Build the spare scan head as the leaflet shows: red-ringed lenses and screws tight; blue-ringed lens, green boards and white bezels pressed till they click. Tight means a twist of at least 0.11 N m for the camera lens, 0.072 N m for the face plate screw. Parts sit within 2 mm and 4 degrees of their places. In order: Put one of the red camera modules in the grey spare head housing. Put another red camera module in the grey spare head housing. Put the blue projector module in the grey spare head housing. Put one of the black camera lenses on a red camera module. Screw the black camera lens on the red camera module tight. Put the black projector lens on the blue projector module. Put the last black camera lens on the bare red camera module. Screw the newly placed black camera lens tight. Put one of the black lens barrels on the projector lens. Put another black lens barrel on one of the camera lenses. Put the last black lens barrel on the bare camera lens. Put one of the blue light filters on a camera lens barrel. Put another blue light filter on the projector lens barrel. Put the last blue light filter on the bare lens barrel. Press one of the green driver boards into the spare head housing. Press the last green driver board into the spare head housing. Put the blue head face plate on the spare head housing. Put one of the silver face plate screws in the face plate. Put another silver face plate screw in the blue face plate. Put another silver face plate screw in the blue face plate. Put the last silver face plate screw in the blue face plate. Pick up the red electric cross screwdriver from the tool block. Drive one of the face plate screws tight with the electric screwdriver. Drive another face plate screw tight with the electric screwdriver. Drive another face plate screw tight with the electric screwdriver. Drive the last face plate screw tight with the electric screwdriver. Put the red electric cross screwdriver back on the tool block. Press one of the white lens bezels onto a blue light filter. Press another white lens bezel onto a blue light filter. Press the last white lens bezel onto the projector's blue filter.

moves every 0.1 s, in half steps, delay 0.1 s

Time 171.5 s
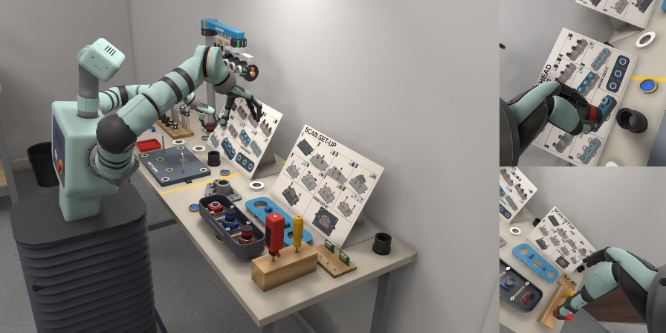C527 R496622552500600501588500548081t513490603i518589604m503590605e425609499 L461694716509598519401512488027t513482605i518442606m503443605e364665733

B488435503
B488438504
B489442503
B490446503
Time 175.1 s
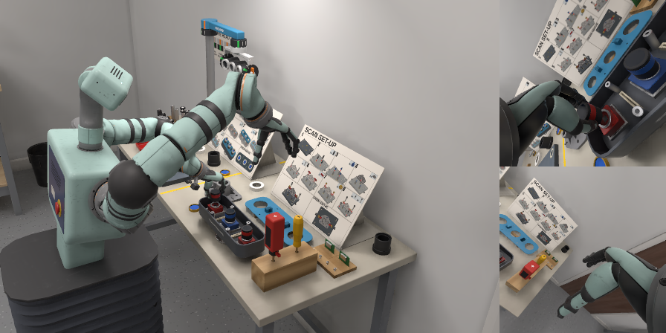C527 R515622499500600501587500550081t513490603i518589604m503590605e447609441 L472711606501598521413512452026t513482605i518442606m503443605e419670653

hold
L497498500
L497506500499500501500
L497514497497502503500
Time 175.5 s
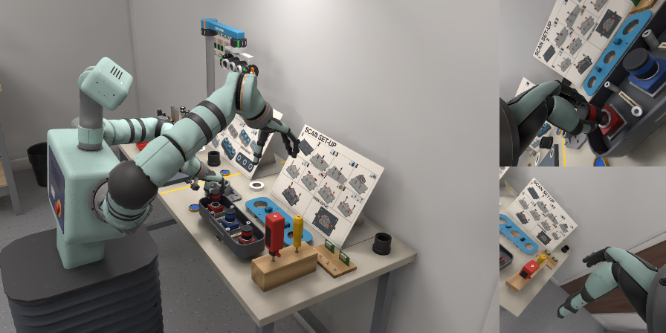C527 R515622499500600501587500550081t513490603i518589604m503590605e447609441 L472711606501598521413511452026t513482605i518442606m503443605e419670653

L496514498
L497512500
L497506500
hold
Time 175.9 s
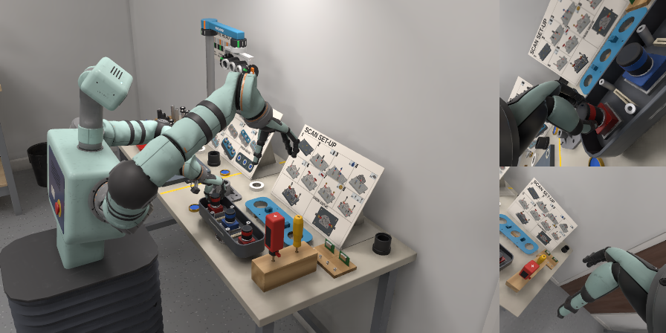C527 R515622499500600501587500550081t513490603i518589604m503590605e447609441 L472714606500598520413510452026t512482605i518443606m503443605e419673653

hold
L496502498499528501500
L494504500497558503500
L493504501499574501500
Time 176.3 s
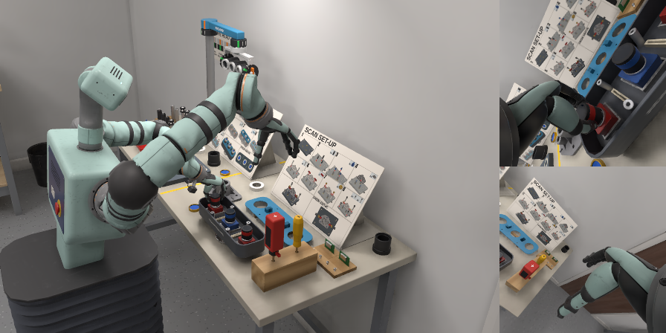C527 R515622499500600501587500550081t513490603i518589604m503590605e447609441 L472714605502598519407509466026t512482605i517443606m503443605e416674655

L492502500500580500500
L492502500500584500500
L493504501499586501500
L491504502499584501500
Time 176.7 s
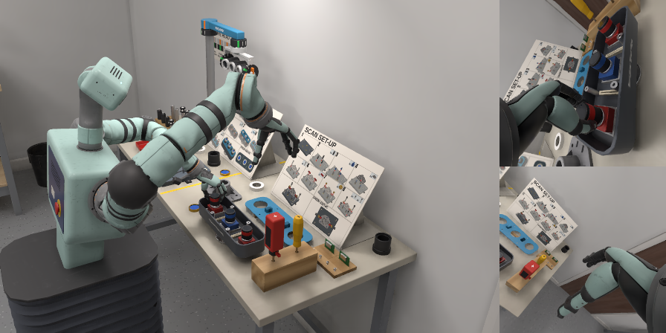C527 R515622499500600501587500550081t513490603i518589604m503590605e447609441 L472715605512598515404508526026t511481604i518442606m503443605e402674664

L491504502497584500500
L493504504497584500500t504482496i500513496
L494502505499584501500
L497502506499582501500
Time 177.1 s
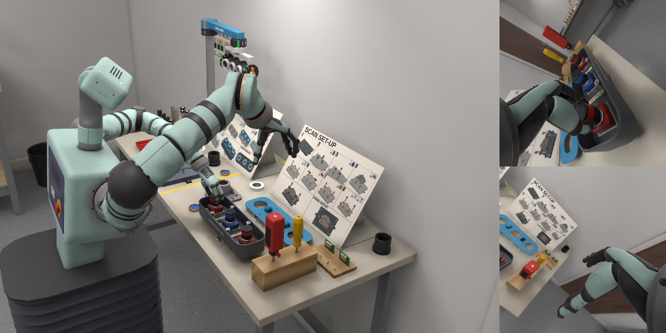C527 R515622499500600501587500550081t513490603i518589604m503590605e447609441 L471715605518598505438508578026t511481604i518442606m503442605e395666669

L496502504497582500500
L496502504497584500500
L496502504499584501500
L496500501499574501500t505483495m500508497
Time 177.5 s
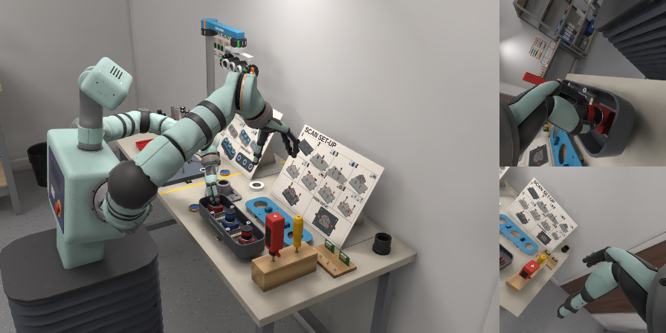C527 R515622499500600501587500550081t513490603i518589604m503590605e447609441 L471715606517598492497508600026t511481604i518442606m503442605e400667667

L496500501500560500500
L496500501500534500500
hold
hold
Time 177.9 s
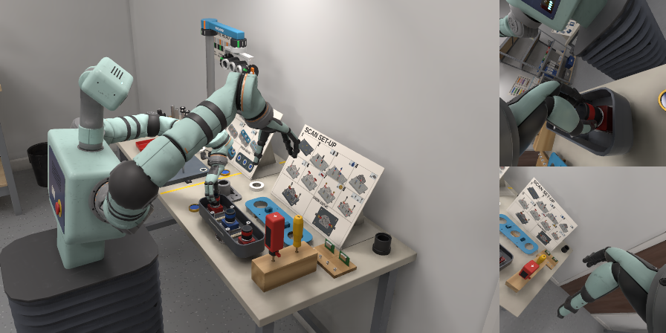C527 R516622499500600501587500550081t513490603i518589604m503590605e446609441 L471715606514598486532509594026t513482604i518443605m502443605e409669662

L494500500500502500500m501506498
hold
L497496500500500500500
hold
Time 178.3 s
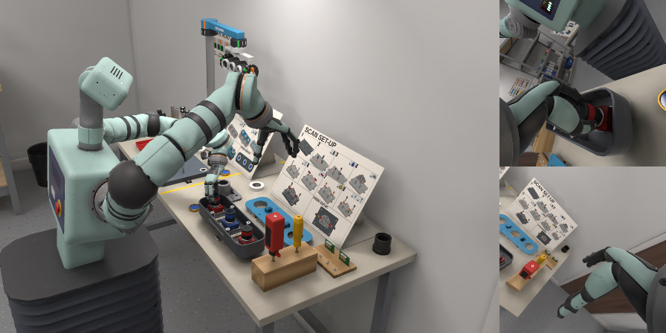C527 R515622499500600501587500550081t513490603i518589604m503590605e446609441 L471715606514598487532508594026t513482604i518443605m503443605e409669662

L496498501
hold
L497496500
hold
hold
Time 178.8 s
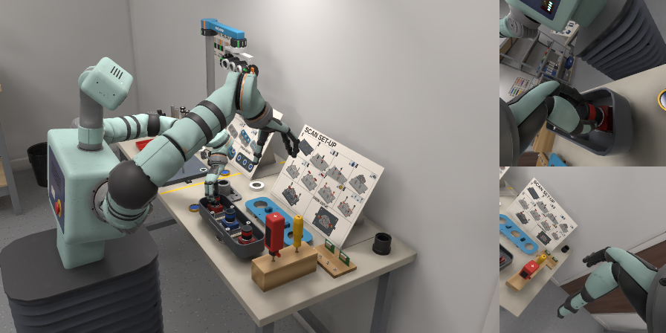C527 R515622499500600501587500550081t513490603i518589604m503590605e446609441 L471714606513598487532508594026t513482604i519443605m503443605e409669662

hold
Lt503482496
L497500500t501491499i499506499m500503500
L494502500t500501500i500499500m500499500
L494502500
Lt501501500i500498500m500498500
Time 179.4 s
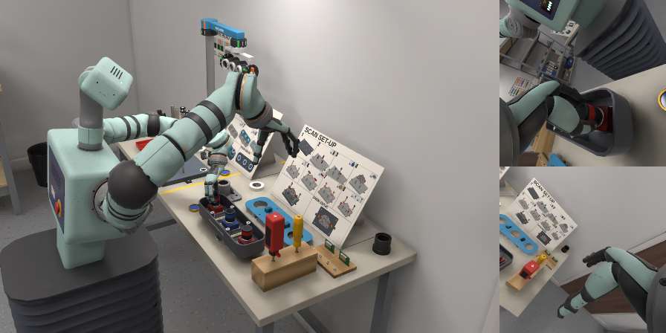C527 R515622499500600501587500550081t513490603i518589604m503590605e446609441 L471715606514598487532508594029t512484604i518442606m503442605e409669662

Lt501501500i500498500m500498500
Lt501503500i500496500m500497500
Lt500507500i500492500m500491500
Lt500505500m501493500
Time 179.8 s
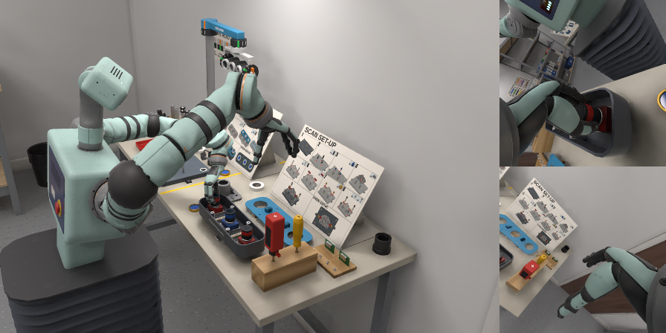C527 R515622499500600501587500550081t513490603i518589604m503590605e447609441 L471715606513598486532509594034t513486604i518439606m503439605e409669662

Lt500502500
hold
Lt500499500
Li499500500
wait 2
L499498499500482503500
L501498499503454506500
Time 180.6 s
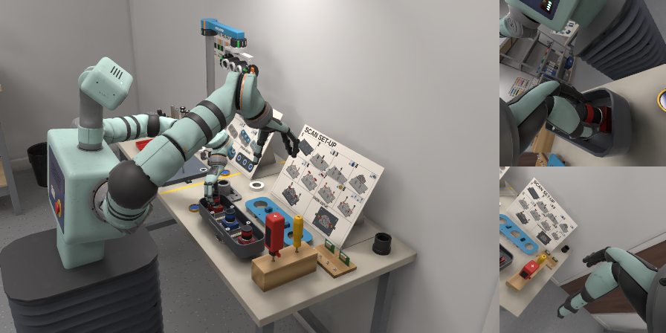C527 R515622499500600501587500550081t513490603i518589604m503590605e447609441 L471715606513598486532509594043t513489604i517433606m504433605e409669662

L501498499505432509500
L499496499505422512500
L499496499504418513500
L499496499502416511500
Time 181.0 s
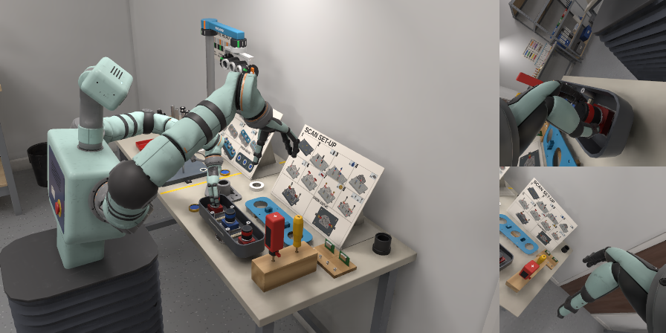C527 R515622499500600501587500550081t513490603i518589604m503590605e446609441 L471715606510599496486506599043t513489604i517433606m504433605e403667666

L500496500500414511500
L500496500498414513500
L499498499498416510500
L499498499498416504500
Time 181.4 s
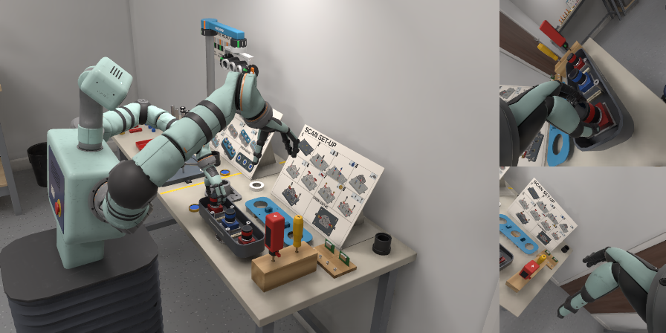C527 R515622499500600501587500550081t513490603i518589604m503590605e447609441 L472715606501600500428501569043t513489604i517433606m504433605e400658668

L499496501500414500500
L499496501500414497500
L499496501500414497500
L499498501501414499500
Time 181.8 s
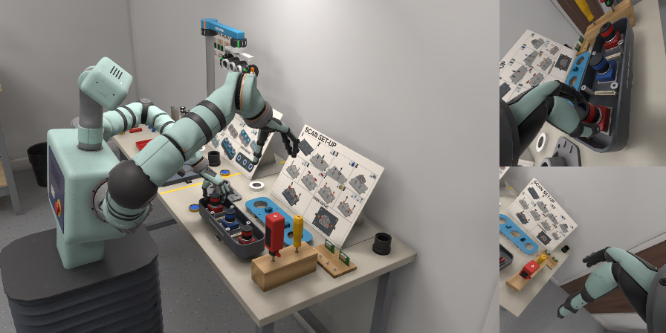C527 R515622499500600501587500550081t513490603i518589604m503590605e447609441 L472715606500600499401500511043t513489604i517433606m504433605e403658667

L497498500503422500500
L497496500503432500500
L499496501503454500500
L499498501503480500500
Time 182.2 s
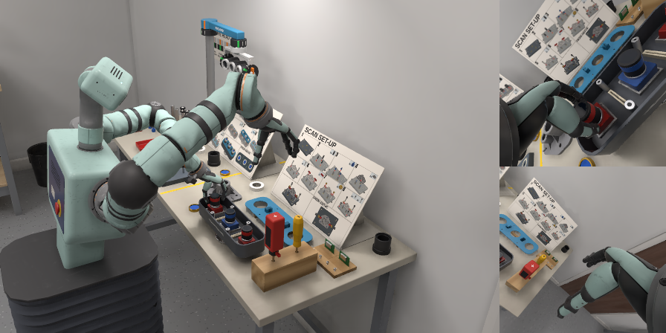C527 R515622499500600501587500550081t513490603i518589604m503590605e447609441 L472715606501600499411500454043t513489604i517433606m504433605e414658660

hold
L496498501
Lt500499500i500501500m500501500
Lt500495500i500505500m500505500
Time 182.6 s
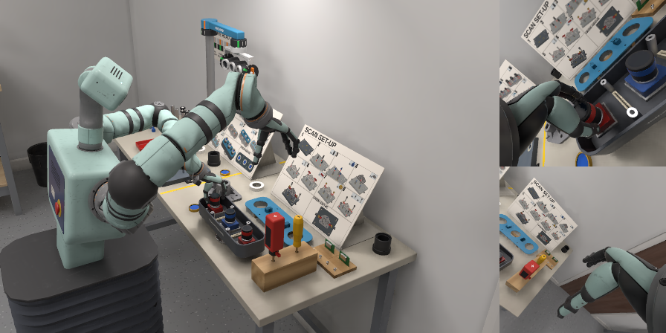C527 R515622499500600501587500550081t513490603i518589604m503590605e446609441 L472715606501600500416501446043t513489604i517433606m504433605e416657658

hold
Lt500495500i500506500m500505500
Lt500496500i500506500m500505500
Lt500496500
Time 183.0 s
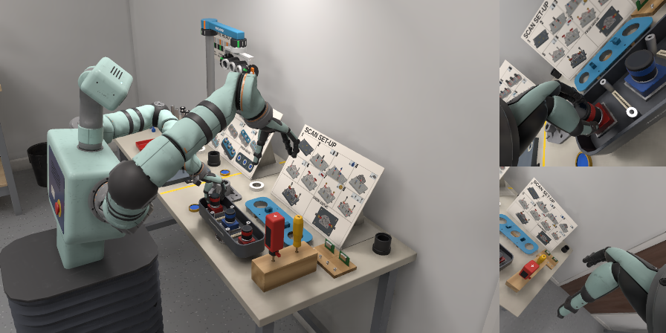C527 R515622499500600501587500550081t513490603i518589604m503590605e447609441 L472715606501600500416501446034t513484604i517438606m504438605e416657658

Lt499496500i500501500
Lt500495499i500505499m500501499
Lt501488497i500510497m500503498
Lt501481495i500515496m500506498
hold
Lt502480495i499515496m500506499
hold
L497496500499522501500
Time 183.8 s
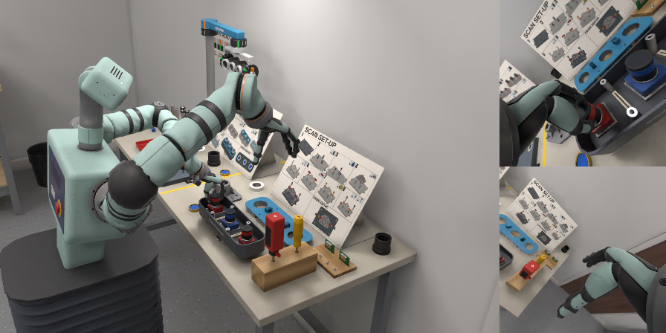C527 R515622499500600501587500550081t513490603i518589604m503590605e447609441 L472715606501600500416501446027t513481604i518441605m504442605e416657658

L497494500500554503500t502482495i499513496
L497494500499578501500t501485496i500512497m500504499e445508537
L497496500499594501500t500487497i500511498
L496496501499600499500t500489497i500510498m500503499
